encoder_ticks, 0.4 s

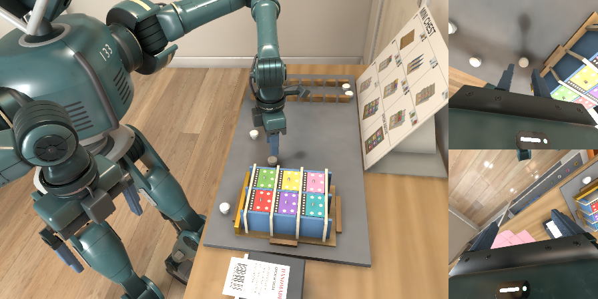R joints 111 52 -89 118 -70 99 -112, 373 -195 257, 0 0 -100, 0 100 0, 110. L joints 108 62 -120 120 -90 73 100, 386 266 85, 0 0 -100, 70 -72 0, 37. Torso joints 362. Base. Camera 749 -303 706, -50 54 -68, 79 60 -11
3314,2639,1030,3388,1250,3174,768,110,3279,2750,681,3412,1028,2883,3187,37,362,0,0,2048

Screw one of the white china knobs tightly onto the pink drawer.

3314,2639,1030,3388,1250,3174,768,110,3236,2742,667,3402,986,2844,3195,37,362,0,0,2048
